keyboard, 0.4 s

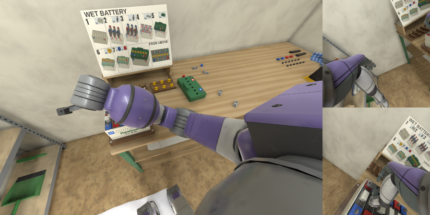R -211 384 273, 0 100 -1, -34 1 94, 15, tips 18 26 106, 17 68 108, 6 43 74, -10 41 66. L -480 274 -14, 0 100 0, 46 0 -89, 96, tips 15 12 123, 21 -106 124, 4 -106 125, -13 -107 122. Base. Head -27 53. Camera 1369, 0 80 60, 100 0 0

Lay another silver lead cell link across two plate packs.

R> d35 r20 w9 q2
